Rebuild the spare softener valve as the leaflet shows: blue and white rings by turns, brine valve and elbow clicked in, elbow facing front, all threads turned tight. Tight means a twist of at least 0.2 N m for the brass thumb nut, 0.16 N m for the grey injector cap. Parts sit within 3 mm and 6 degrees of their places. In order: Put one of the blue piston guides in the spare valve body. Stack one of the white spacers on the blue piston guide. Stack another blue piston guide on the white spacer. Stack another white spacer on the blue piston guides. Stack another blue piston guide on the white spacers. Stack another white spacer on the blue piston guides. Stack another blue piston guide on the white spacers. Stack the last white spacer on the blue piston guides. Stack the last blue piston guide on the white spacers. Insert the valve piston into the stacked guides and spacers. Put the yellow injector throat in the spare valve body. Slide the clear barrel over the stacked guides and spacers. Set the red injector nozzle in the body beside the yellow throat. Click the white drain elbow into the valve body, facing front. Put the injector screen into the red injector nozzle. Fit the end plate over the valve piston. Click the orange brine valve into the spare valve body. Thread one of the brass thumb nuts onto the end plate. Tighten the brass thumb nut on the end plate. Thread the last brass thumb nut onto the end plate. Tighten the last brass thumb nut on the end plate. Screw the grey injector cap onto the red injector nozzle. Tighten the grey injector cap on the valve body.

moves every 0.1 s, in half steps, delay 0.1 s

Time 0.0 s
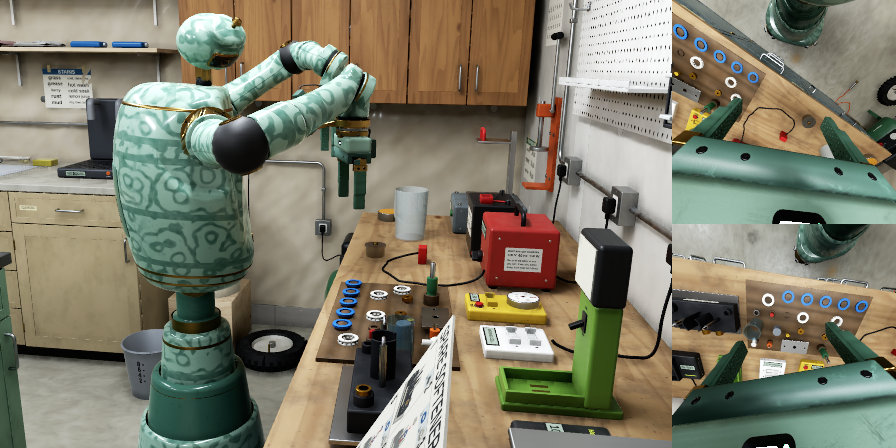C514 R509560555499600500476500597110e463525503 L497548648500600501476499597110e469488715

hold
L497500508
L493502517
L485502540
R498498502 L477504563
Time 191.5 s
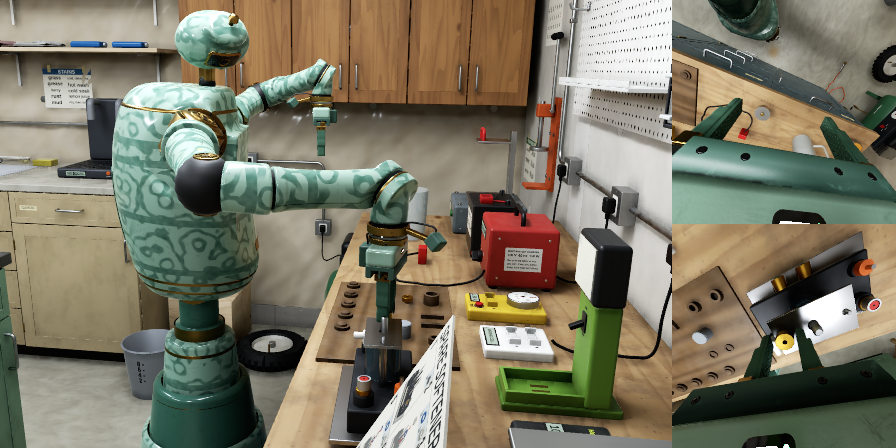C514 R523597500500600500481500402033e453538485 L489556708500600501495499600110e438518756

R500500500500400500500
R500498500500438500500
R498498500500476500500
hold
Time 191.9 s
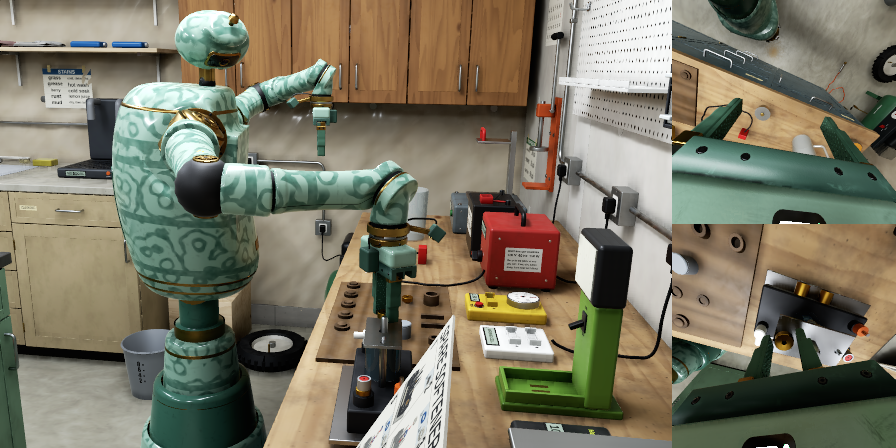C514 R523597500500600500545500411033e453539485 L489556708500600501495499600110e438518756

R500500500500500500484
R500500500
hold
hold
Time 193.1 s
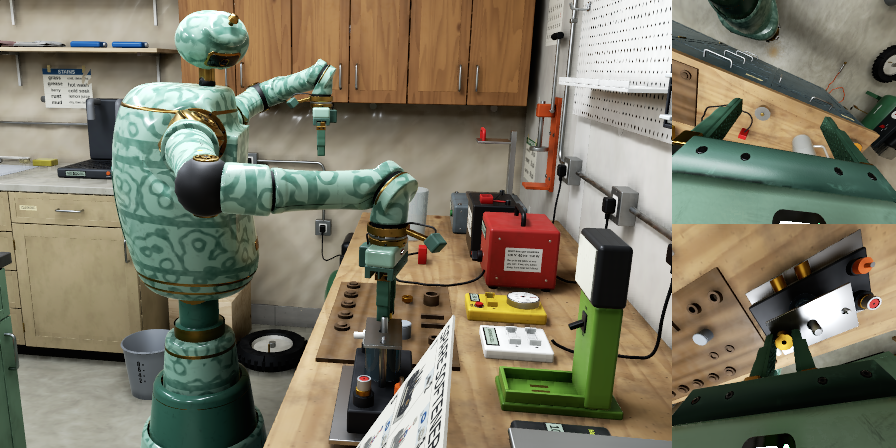C514 R523597500499600500460499408023e453538485 L489556708500600501495499600110e438518756

R500498502500608498500
R500498502500608500500
R500498502500606500500
R500498502500606498500
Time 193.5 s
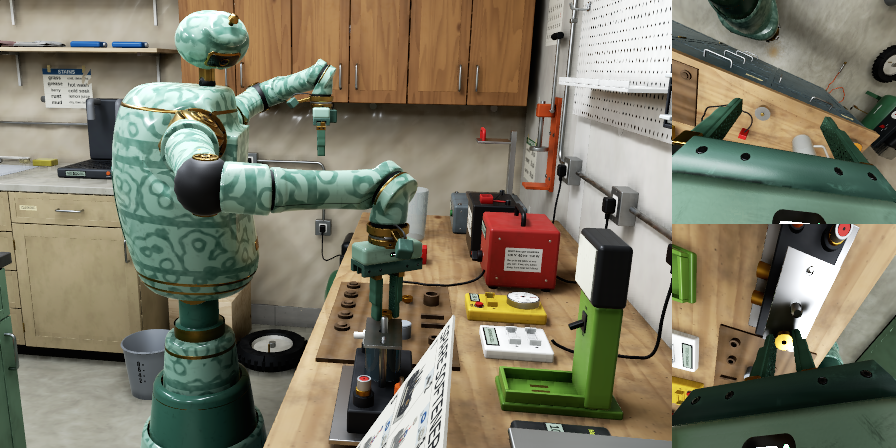C514 R523597500500600499407499464023e452538485 L489556708500600501495499600110e439518756

R502498502500608498500
R502498502500608498500
R502498502500606498500e500490498
R502498502500606498500
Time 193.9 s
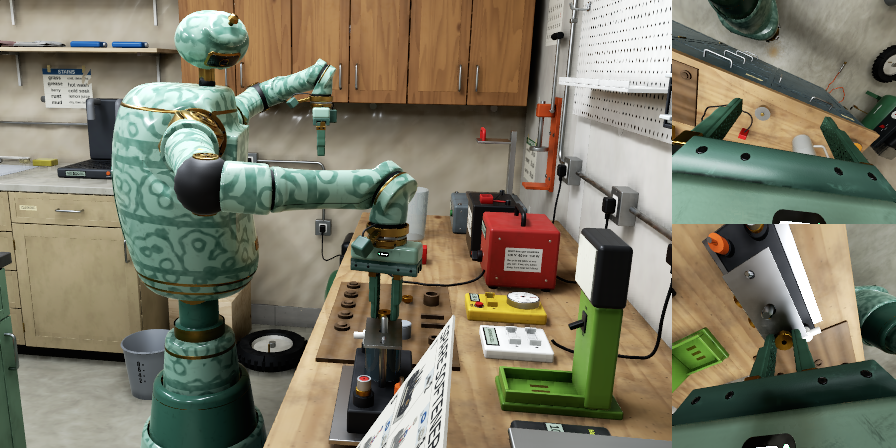C514 R523598500499600499408500540023e453538485 L489556708500600501495499600110e438518756

R502498502500608498500
R504498503500608498500
R504498503500608498500
R504498503500606498500
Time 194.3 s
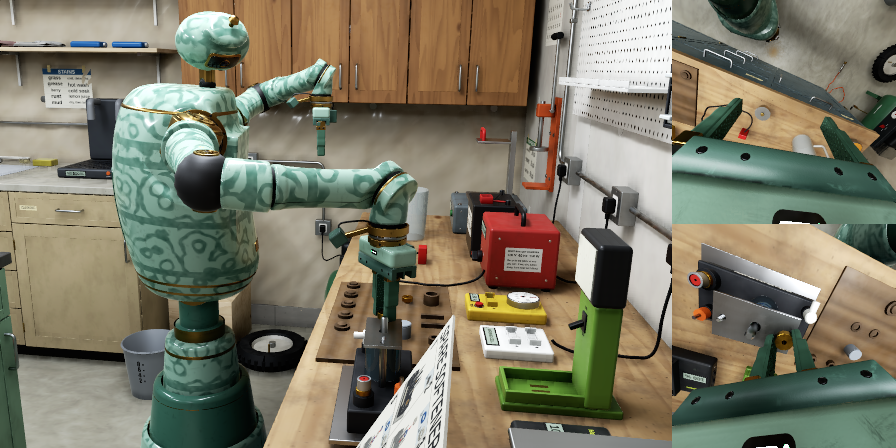C514 R523598500499600500464500593023e453536485 L489556708500600501495499600110e439519756

R504498501500606498500
R504498501498608498500
R504498501498608498500
R504498501498606498500
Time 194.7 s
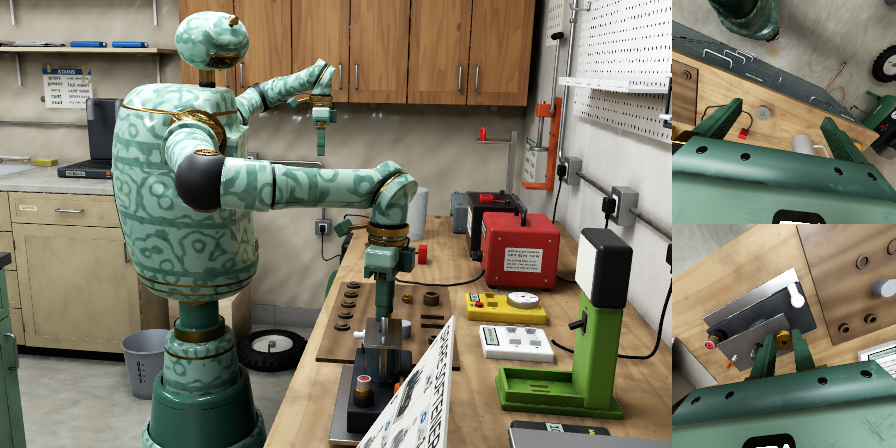C514 R523598500499600500540501592023e453536485 L489556708500600501495499600110e439519756

R502498500498606498500
R502498500498608498500
R502498500500608498500
R502498500500608498500
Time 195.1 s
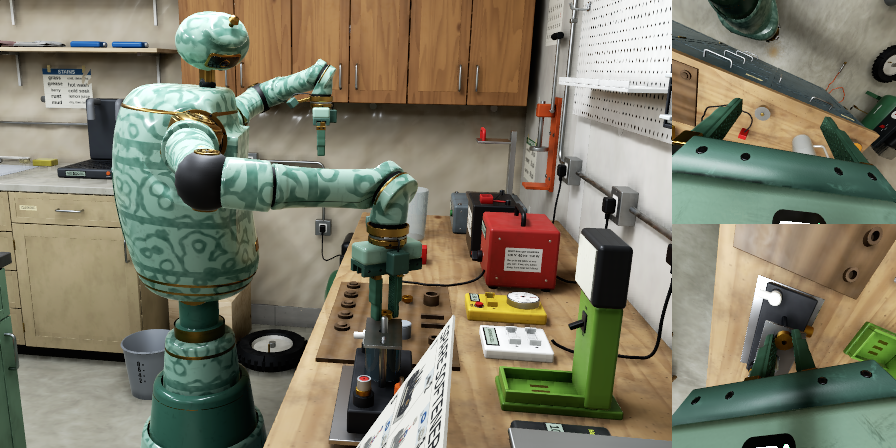C514 R523598500499600500593501537023e453536485 L489556708500600501495499600110e439519756

R502498498500600498500
R502498500498562498500
R502498500498524498500
hold
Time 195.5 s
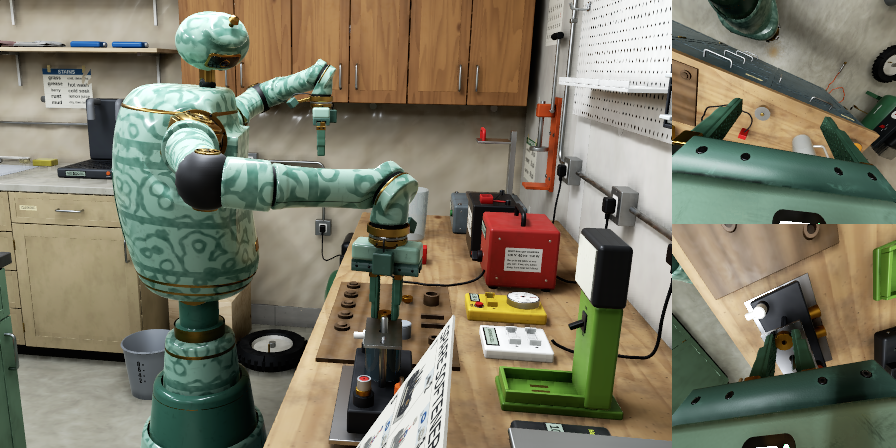C514 R523598500499600500596501472023e453536485 L489556708500600501495499600110e439519756

hold
R500498500500498498510
hold
hold
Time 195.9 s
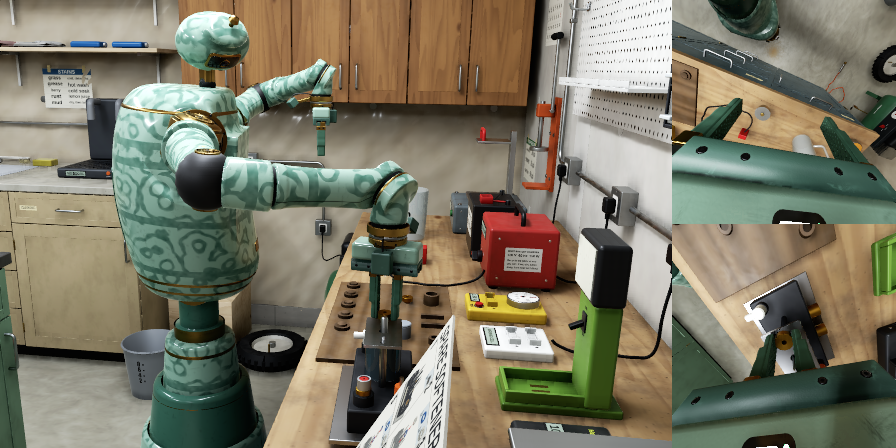C514 R523598500499600500595501470025e453536485 L489556708500600501495499600110e439519756

hold
R500500498500494500500
R500500500500458500500
R500498500500416500500
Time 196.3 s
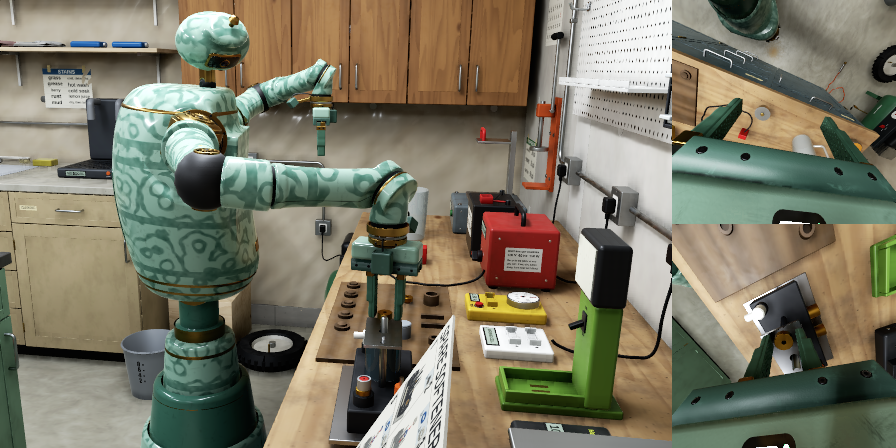C514 R523597500500600500596500472033e453536485 L489556708500600501495499600110e439519756

R498498500500396500500
R498498500500394500500
R498500500498394500500
R500500500498392500500e502496500
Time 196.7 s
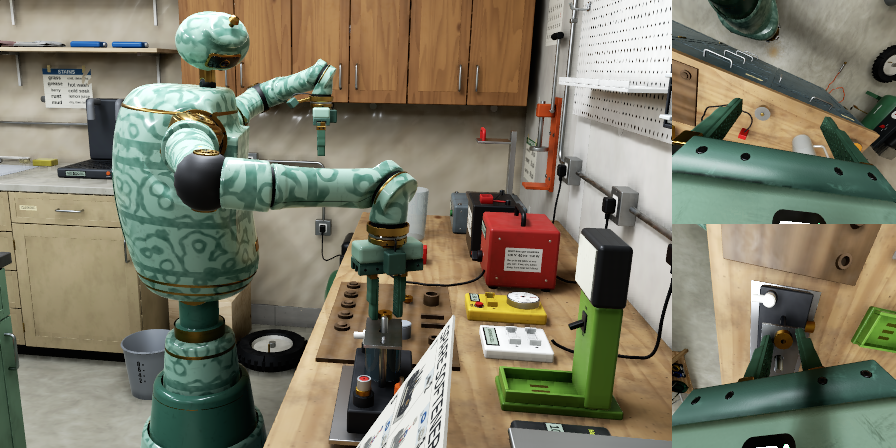C514 R523597500500600500592500539033e452536485 L489556708500600501495499600110e439519756

R500500500500392502500
R500498500500394502500
R500500500500394500500
R500500500500392500500
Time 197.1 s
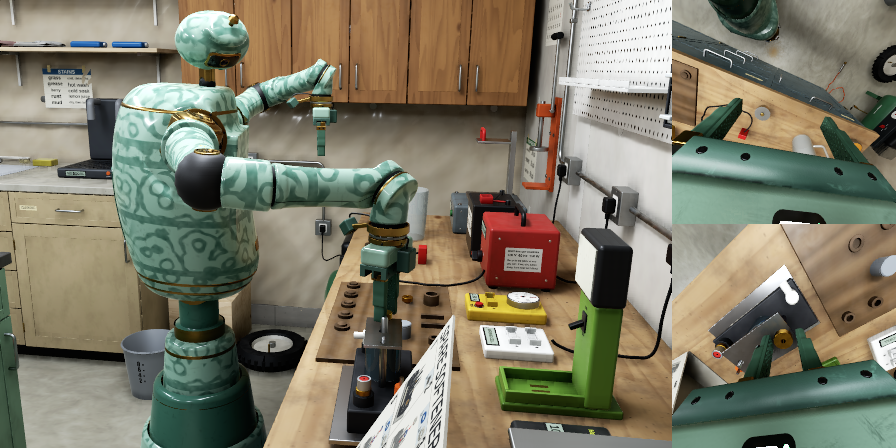C514 R523597500499600500538501593033e453536485 L489556708500600501495499600110e439518756

R498500500500394500500
R498500500498394500500
R500498500498394500500
R500498500500392502500
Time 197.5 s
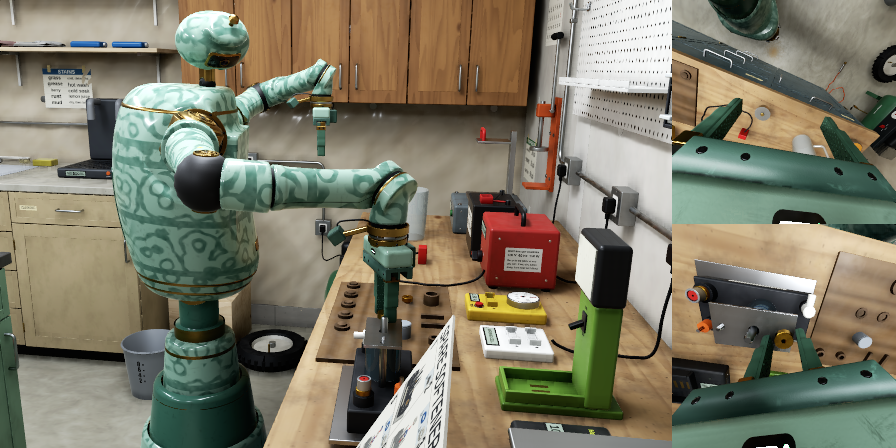C514 R523597500500600500462500592033e452537485 L489556708500600501495499600110e439518756

R500498500500392500500
R498500500500394500500
R498500500500394500500
R500500500498394500500
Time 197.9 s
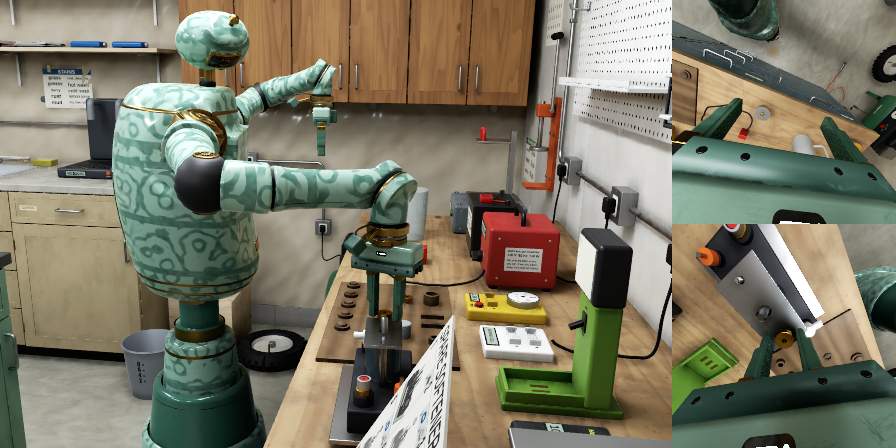C514 R523597500500600500407500538033e452537485 L489556708500600501495499600110e439518756

R500500500498392500500
R500498500500392500500e502498500
R500498500500394500500
R500498500500394500500
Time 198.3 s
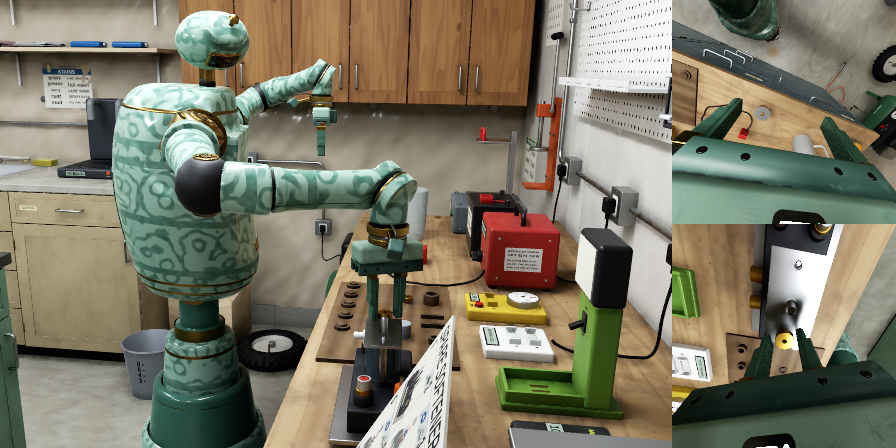C514 R523597500500600500408500461033e453538485 L489556708500600501495499600110e439518756

R498500500498394500500
R498500500500394500500
R500500500500392500500
R500500500500392500500
